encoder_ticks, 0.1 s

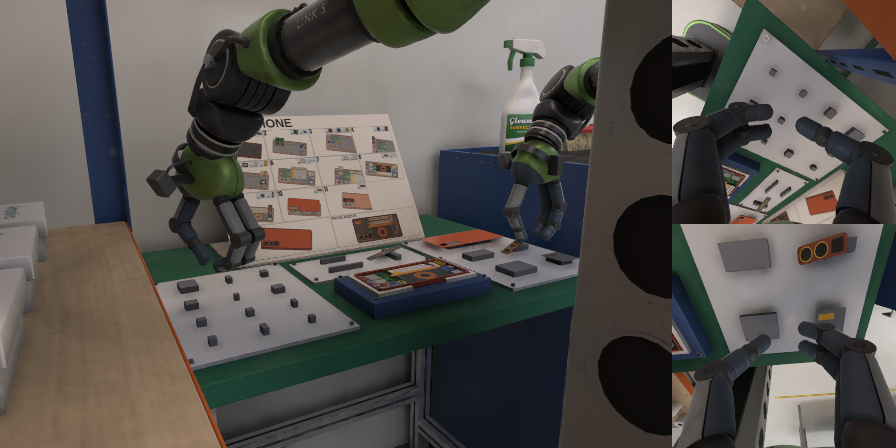R joints 21 -23 100 36 -93 65, 281 -232 63, 0 -1 -100, 1 -100 1, 30, tips 0 -23 144, 12 24 146, -12 23 146. L joints 16 -32 109 -14 -39 -159, 296 300 85, 0 0 -100, 87 49 0, 22, tips 0 20 130, 12 -19 131, -12 -19 131. Torso joints 824. Base. Camera -282 428 271, 87 -44 -23, -46 -89 -2
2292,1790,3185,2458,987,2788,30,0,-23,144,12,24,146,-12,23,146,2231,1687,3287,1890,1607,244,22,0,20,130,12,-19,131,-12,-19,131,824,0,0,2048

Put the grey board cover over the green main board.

2436,1829,3155,2408,889,2670,20,0,-16,143,12,17,145,-12,16,145,2230,1687,3287,1889,1607,244,22,0,21,130,12,-19,131,-12,-19,130,824,0,0,2048
